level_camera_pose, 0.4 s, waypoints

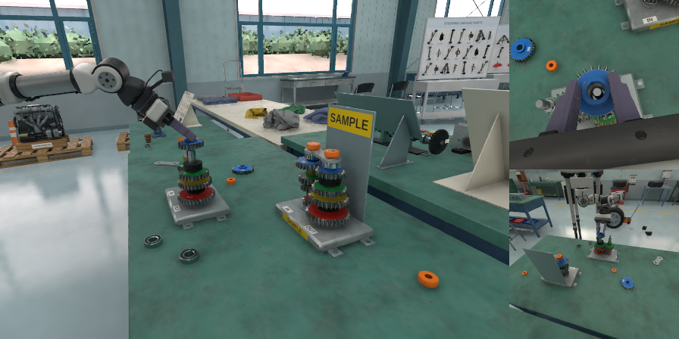R -179 168 739, 66 70 27, 38 -1 -92, 33. Base. Camera 389, -1 35 94, 100 3 0
R455542435566570527538499408033 B500500500

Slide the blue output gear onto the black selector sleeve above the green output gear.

R455551435566570527538499408000
